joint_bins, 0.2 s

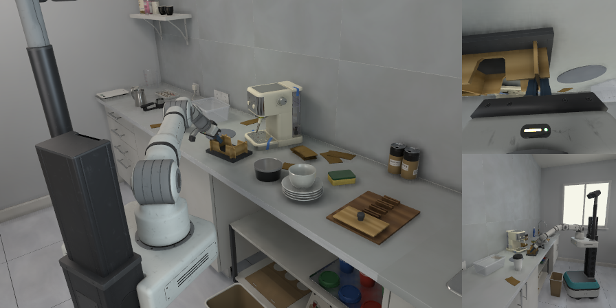R joints -32 77 37 -40 43 69, 831 374 49, 61 -13 -78, 21 98 0, 4. Torso joints 520. Base. Camera -544 -682 758, 74 53 -41, 56 -83 -6

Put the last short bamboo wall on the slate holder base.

128 128 128 128 128 129 1 128 128 128 128
